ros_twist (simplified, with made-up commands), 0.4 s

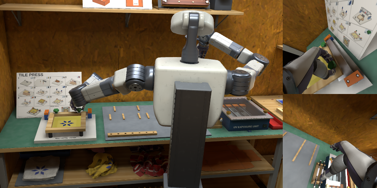R 612 -125 405, 0 0 -100, 100 0 0, 96, tips 15 -12 123, 21 106 124, 4 106 125, -13 107 122, -28 104 102. L 514 600 99, 0 0 -100, 14 -99 0, 29, tips 15 -24 124, 23 -68 126, 6 -68 125, -10 -40 61, -21 -40 56. Base. Camera -1191 162 869, 93 3 -36, 4 -100 4

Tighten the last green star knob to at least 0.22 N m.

right_twist: {linear: {x: 0.000, y: 0.000, z: 0.000}, angular: {x: 0.00, y: 0.00, z: 0.00}}
right_gripper: {position: 0.096}
right_thumb: {thumb_x: 0.000, thumb_y: 0.000, thumb_z: 0.000}
right_index: {index_x: 0.000, index_y: 0.000, index_z: 0.000}
right_middle: {middle_x: 0.000, middle_y: 0.000, middle_z: 0.000}
right_ring: {ring_x: 0.000, ring_y: 0.000, ring_z: 0.000}
right_little: {little_x: 0.000, little_y: 0.000, little_z: 0.000}
left_twist: {linear: {x: -0.001, y: -0.002, z: 0.000}, angular: {x: -0.02, y: 0.00, z: -2.01}}
left_gripper: {position: 0.013}
left_thumb: {thumb_x: 0.001, thumb_y: -0.016, thumb_z: -0.009}
left_index: {index_x: 0.001, index_y: 0.009, index_z: -0.005}
left_middle: {middle_x: 0.000, middle_y: 0.008, middle_z: -0.005}
left_ring: {ring_x: 0.000, ring_y: -0.002, ring_z: -0.010}
left_little: {little_x: -0.001, little_y: -0.003, little_z: -0.006}
cmd_vel: {linear: {x: 0.000, y: 0.000}, angular: {z: 0.000}}
